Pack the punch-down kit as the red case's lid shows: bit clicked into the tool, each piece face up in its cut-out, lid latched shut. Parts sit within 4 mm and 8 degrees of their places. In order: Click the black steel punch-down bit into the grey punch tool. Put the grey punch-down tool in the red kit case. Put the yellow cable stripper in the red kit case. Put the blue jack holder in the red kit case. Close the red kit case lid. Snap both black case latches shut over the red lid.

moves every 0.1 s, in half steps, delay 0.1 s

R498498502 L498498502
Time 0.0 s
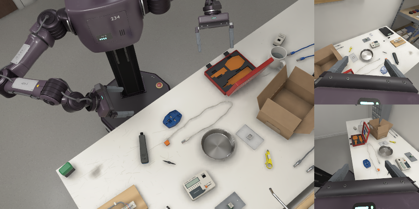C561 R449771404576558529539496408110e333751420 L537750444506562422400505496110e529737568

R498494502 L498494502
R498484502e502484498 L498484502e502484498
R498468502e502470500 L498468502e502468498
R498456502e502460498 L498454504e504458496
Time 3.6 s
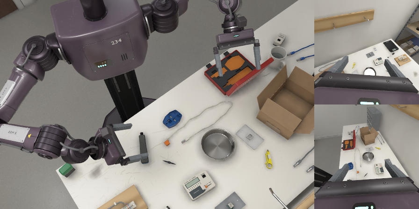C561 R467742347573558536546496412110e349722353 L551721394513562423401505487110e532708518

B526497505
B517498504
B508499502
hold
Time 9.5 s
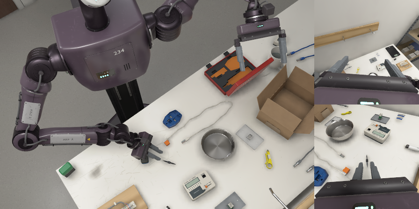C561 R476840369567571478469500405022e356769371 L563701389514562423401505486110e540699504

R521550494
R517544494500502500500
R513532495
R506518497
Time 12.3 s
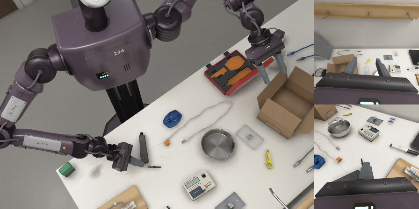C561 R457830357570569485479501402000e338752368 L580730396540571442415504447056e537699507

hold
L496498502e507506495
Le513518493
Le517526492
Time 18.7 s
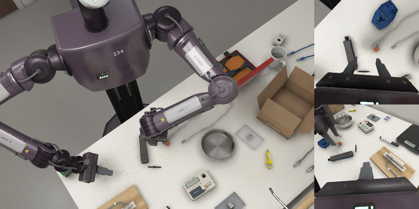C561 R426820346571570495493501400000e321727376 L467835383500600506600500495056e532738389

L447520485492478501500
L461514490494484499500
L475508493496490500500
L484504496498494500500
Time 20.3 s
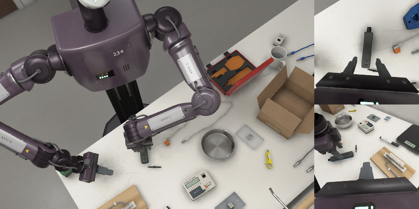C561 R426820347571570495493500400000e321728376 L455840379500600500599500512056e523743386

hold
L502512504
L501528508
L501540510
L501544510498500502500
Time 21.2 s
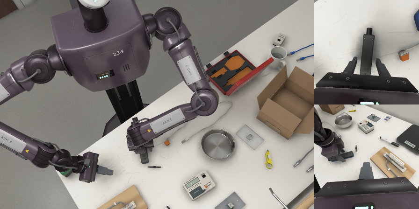C561 R426820347571570495493501400000e321728376 L455852381500600500599500512056e522751391

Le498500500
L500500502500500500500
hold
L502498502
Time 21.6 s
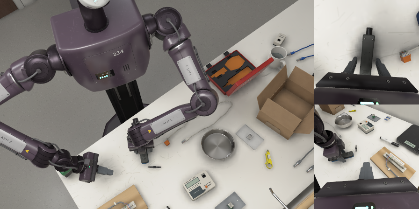C561 R426820347571570495493501400000e321728376 L455853381500600500599500512056e522752391

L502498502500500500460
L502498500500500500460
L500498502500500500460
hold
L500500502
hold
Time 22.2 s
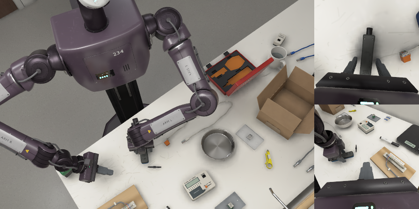C561 R426820347571570495493501400000e321728376 L455853381500600500599500512055e522751391

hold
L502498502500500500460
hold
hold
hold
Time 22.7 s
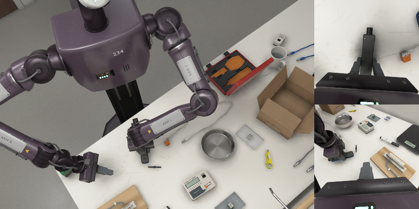C561 R426820347571570495493501400000e321728376 L455853381500600500599500512033e522752391

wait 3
L504490504500508500500
R504500502 L509482507500516500500
R517508508 L515472510500524500500
R535520516498498502500 L519464512500532500500
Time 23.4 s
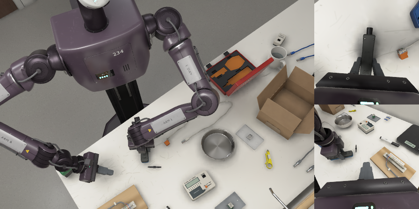C561 R428821347571570495493501400000e321729375 L457849382500600500600500501033e524749390

R554532526 L523462512500536500500
R569542533500498500500 L525462513500538500500
R577546536 L527462511500538500500
R579548536500498500500 L529464511500538500500e526462499
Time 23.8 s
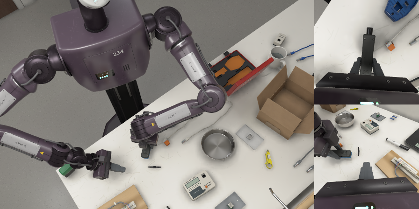C561 R442830353571570496495500400000e330742370 L462841384500600500596500472033e530742390

R571544533 L529466511500538500500e526460499
R561538528498498500500 L529466509500538500500
R548530523 L531468509500538500500
R536520518500498502500 L533468509500536500500
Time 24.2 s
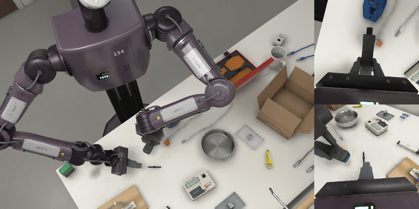C561 R456839359571570497496500400000e340754367 L469834386500600500584500445033e536734391

R521510510 L535470510500536500500
R512504505 L537472508500538500500
L538476504500538500500
R500500502 L540478504500536498500e526464517
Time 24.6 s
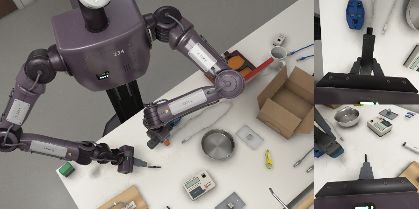C561 R459841361570571498497500400000e343756367 L477828387499600500565500424033e544727395

L540478504500538498500
L540480500500538500500
L542484500500536500500
L542484498500536500500
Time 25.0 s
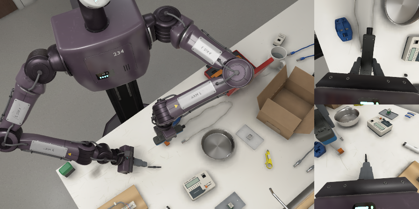C561 R459841361570571498497500400000e343756367 L486824387500600500540500408033e550720401

L545486497500538500500
L545490493500538500500
L541492490500538500500e519476526
L541494488500538498500e514478520
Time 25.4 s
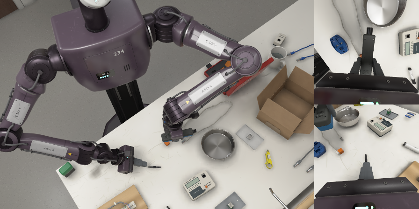C561 R459841361570571498497500400000e343756367 L496822385499600500512500401033e556715408

L542496484500538498500e512484519
L542498482500538500500
L538500480500538500500e513500526
L536500480500536500500e512506521
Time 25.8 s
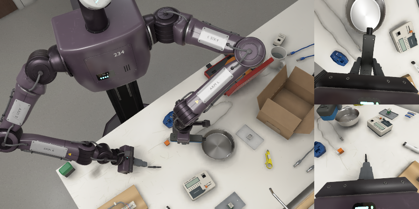C561 R459841361570571498497500400000e343756367 L505822381500600500483500402033e559713413

L532502479500534500500
L528504479498530500500
L520502482498524498500
L514500485500518498500
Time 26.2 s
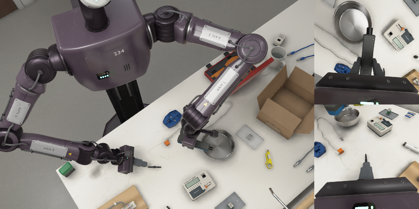C561 R459841361570571498497500400000e343756367 L511823376500600500461500408033e560713415

L507500493500512500500
L504500496
hold
L498498502500502500500
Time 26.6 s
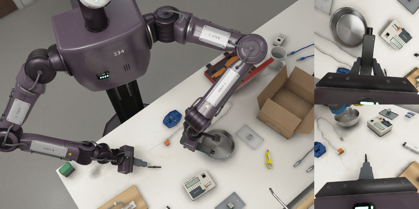C561 R459841361570571498497500400000e343756367 L513823375500600500456500410033e560713415

hold
hold
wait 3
R498500502 L498496502
hold
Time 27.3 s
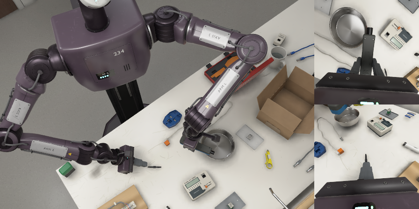C561 R459841361570571498497500400000e343756367 L512823375500600501455500411033e559713415

hold
L498498502
hold
R508504501
R524514498
R538522498
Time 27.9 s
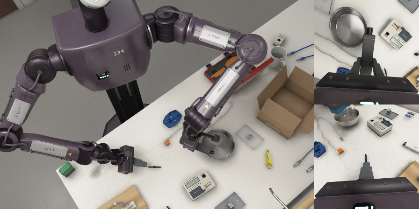C561 R460842360570571498497500400000e345758366 L512823375500600500455500411033e559713415

R545526497500502500500
R536526500
R518524502
R504518502
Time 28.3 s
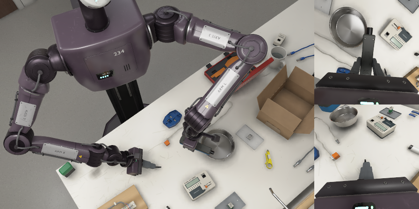C561 R469848360570571497496500400000e353763366 L512823375500600501455500411033e559713415

R500512502
R498506502
hold
hold
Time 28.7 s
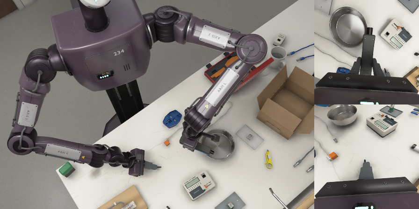C561 R469849360571571497496500400000e354764366 L512823375500600500455500411033e559713415

hold
R497504506
R497504508
R499504512500500500500
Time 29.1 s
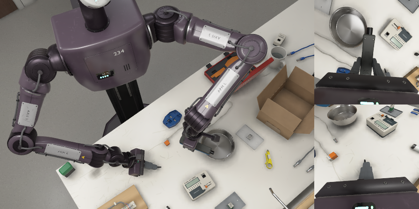C561 R469849360571571497496500400000e353764366 L512823375500600501455500411033e559713415

R499504514
R498504516
R498504516
R498504516
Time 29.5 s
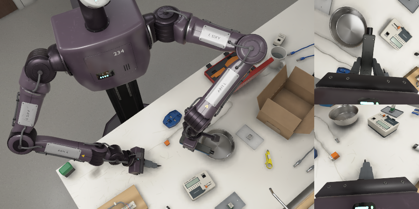C561 R469849362571570497496500400000e353764367 L512823375500600501455500411033e559713415

R498504516
R499504514
R499504510
hold
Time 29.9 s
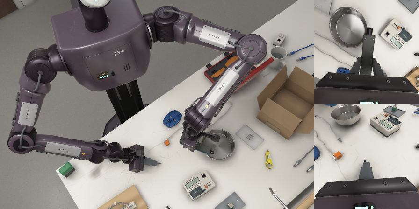C561 R469849365571570497496500400000e353764367 L512823375500600501455500411033e559713415

hold
hold
R496494504
R489486505
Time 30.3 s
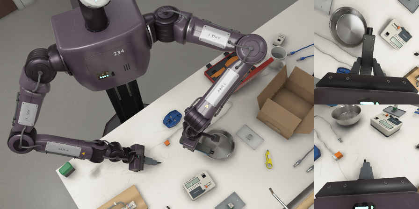C561 R469849365571570497496500400000e352764367 L512823375500600501455500411033e559713415

R474480503
R457482506
R455488507
R465492506
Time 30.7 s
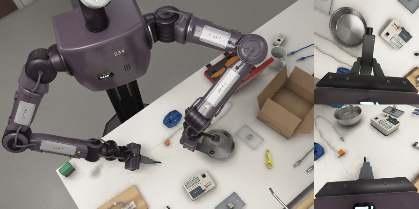C561 R463846366571571497496500400000e346760368 L512823375500600501455500411033e559713415

R479494504
R490496503
hold
hold
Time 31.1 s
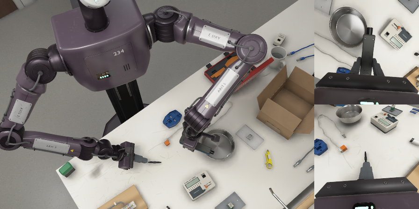C561 R459845366571571497496500400000e343758369 L512823375500600501455500411033e559713415

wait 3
R500502504500500500522
R501506506
R508512505
R514516503500502500500
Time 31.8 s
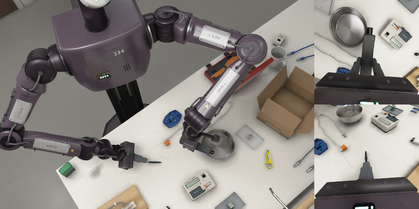C561 R459846367571571497496500400005e344760369 L512823375500600501455500411033e559713415

R518516502
R518516502
R516514502
R512512501
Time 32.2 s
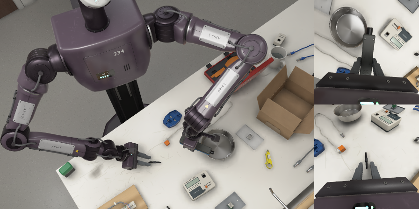C561 R463850367571571497495500400022e348763369 L512823375500600501455500411033e559713415

R508506501
R504504500
hold
hold
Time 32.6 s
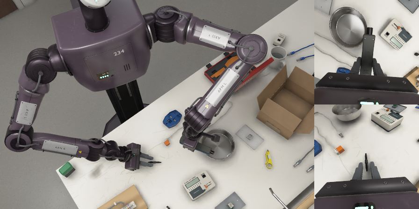C561 R465852367571571497495500400022e350764369 L512823375500600500455500411033e559713415

R500500502
hold
R500500502500500500478
hold
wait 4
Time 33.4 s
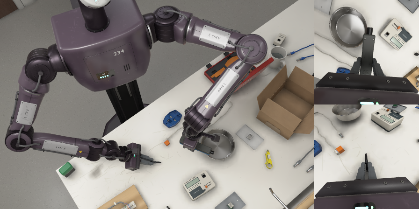C561 R465852367571571497495500400006e350764369 L512823375500600501455500411033e559713415

hold
hold
R500496502504500500500 L496498500500506498500
R498492504508500501500 L494498497500514498500
R498488502510502499500 L490498497500524496500
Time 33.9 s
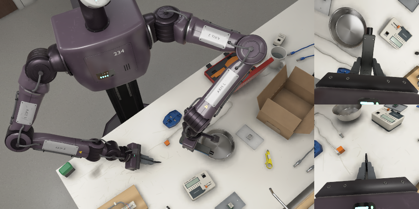C561 R465851367570571499495503400006e350764369 L512823375501600501451501413033e559713413

R496484504514502499500 L486496497500532496500
R494478503520502500500 L484496494500534496500
R494476503524502500500 L485496492501534494500
R492478503524504500500 L485496492501536494500e477490466
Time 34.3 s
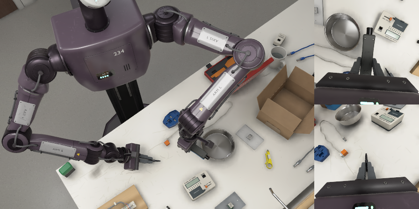C561 R464847368570571508493517402006e349761367 L509823373504600501430504428033e556712408

R489480505522502500500 L484498494498536496500
R489480505520502500500 L484498494498536496500
R490480503520502500500 L484496494499536494500
R490482503520502500500 L486496495499536494500
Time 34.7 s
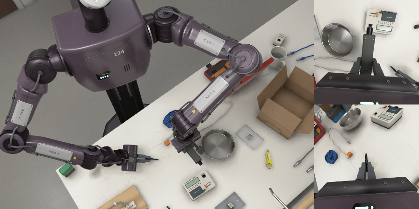C561 R462843368570569518491533406006e347759366 L506822371508600498413507451033e552710402

R488484501520502500500 L485496492498536496500e488506483
R488484501520504500500 L485496492498536496500e493514489
R488482501520504500500 L486498495498536496500
R488482503520502500500 L484498494498536496500
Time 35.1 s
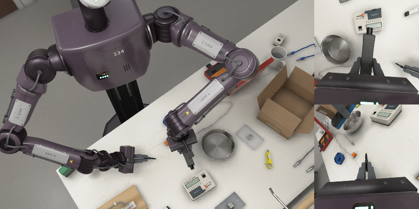C561 R459839368571565526488548413006e345757365 L503822369511599495403509477033e550711400

R488482503520502500500 L483496492496536496500
R486484503520502500500 L485496492496536496500
R486484501520502500500 L485496492496536496500
R488482501520502500500 L485496492496534498500
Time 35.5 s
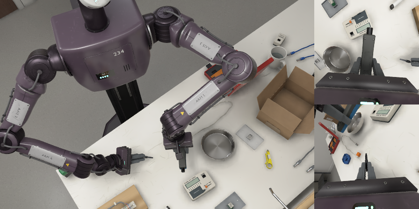C561 R456836368571561535487561422006e344755365 L499822367512599490401513504033e547710396

R488482501520502500500 L485496492496534498500
R486484501520502500500 L485498492496536498500
R486484501520502500500 L485498492496536498500
R488482501520504500500 L483496492494536497500e498506496
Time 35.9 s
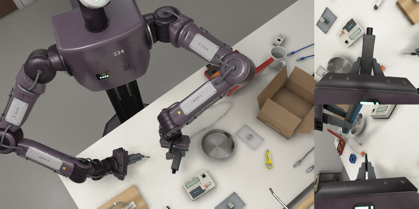C561 R453832368572555543485572432006e344754364 L496822365510598484406515530033e545709395

R488482501520504498500 L483496492494536497500e504512500
R486484503520502498500 L484496494496536498500
R486484501520502500500 L485496492496536498500
R486484499520502500500 L483498492494536499500
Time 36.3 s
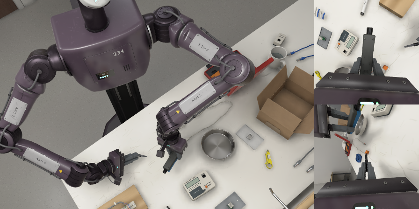C561 R450828368573547549484582445006e343753364 L492821363507597478419518555033e545710395

R486482499520502500500 L483496492494536499500
R486482499520502500500 L483496494494536499500e509508507
R486484499520502500500 L483496494494536499500e515516514
R488484501520502498500 L483498494496534500500
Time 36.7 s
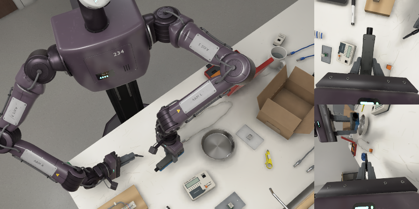C561 R447825367574539555483590459006e342753364 L488821361501596473437522575033e547711397

R488482499520504498500 L483496492496534502500
R486484499520504500500 L483498494494536501500e511504509
R486484497520502500500 L483496494494536501500e516514516
R488482497520502500500e507502495 L482496496496536502500e513512513
